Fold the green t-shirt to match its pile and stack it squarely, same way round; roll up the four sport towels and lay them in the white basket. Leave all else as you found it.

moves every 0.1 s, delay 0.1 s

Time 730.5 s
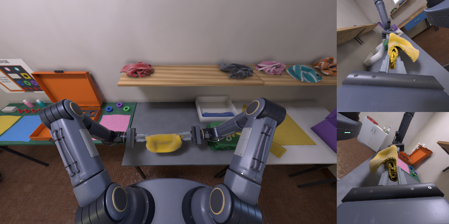C548 R513660339401511496491438578021e584580317 L466660337599511503496561421017e404578315 E500548

R500500498494500500500
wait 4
L500500499
hold
L499500499
hold
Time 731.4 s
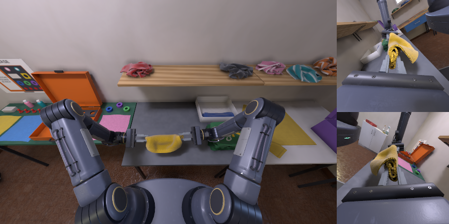C548 R513660338401511496491443581021e583580317 L466660337599511504497558418017e404578315 E500548

hold
hold
L500499499499500500500
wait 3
L500499500501500500500
R501499501504500500500 L500499500504501500500
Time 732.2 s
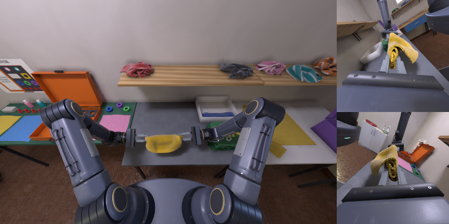C548 R513660338401511496491443581021e583580317 L466660337599511504497557418017e404578315 E500548

R501500502508500500500 L500500501508501500500
R500500503512499501500 L500500503512501501500
R500500503516498501500 L500500504515501501500
R501499503518498501500 L500499504517502500500
R500499504518498501500 L500500503518502500500
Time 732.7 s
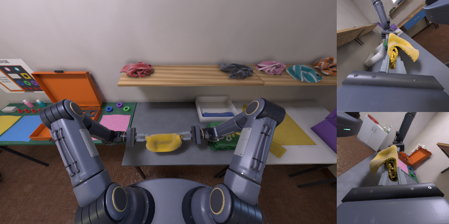C548 R513661340401510496490429570021e584581317 L466661338599511504495570429017e403579314 E500548

R500500504517498501500 L500500503518502501500
R501500503518499501500 L500500503518502501500
R500500503518499501500 L500500503518502501500
R500500503518498500500 L500500502517501501500
R500501503518498500500 L499500502518502501500
